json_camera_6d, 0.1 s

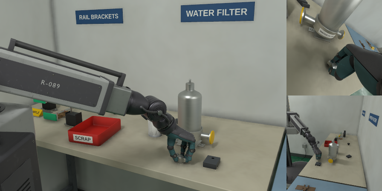R 129 213 1005, 3 96 26, 89 -15 43, 13, tips 15 30 122, 21 58 122, 4 59 123, -12 55 119, -28 56 107. Camera 1286, -3 -97 -26
{"arm": {"position": [0.129, 0.213, 1.005], "rotation": [-0.449, -0.219, 0.866, 0.893, -0.147, 0.425], "gripper": 0.013, "thumb": [0.015, 0.030, 0.122], "index": [0.021, 0.058, 0.122], "middle": [0.004, 0.059, 0.123], "ring": [-0.012, 0.055, 0.119], "little": [-0.028, 0.056, 0.107]}}

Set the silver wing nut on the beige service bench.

{"arm": {"position": [0.128, 0.213, 1.005], "rotation": [-0.449, -0.220, 0.866, 0.893, -0.146, 0.426], "gripper": 0.000, "thumb": [0.014, 0.038, 0.120], "index": [0.021, 0.055, 0.121], "middle": [0.004, 0.057, 0.122], "ring": [-0.012, 0.053, 0.119], "little": [-0.027, 0.056, 0.108]}}
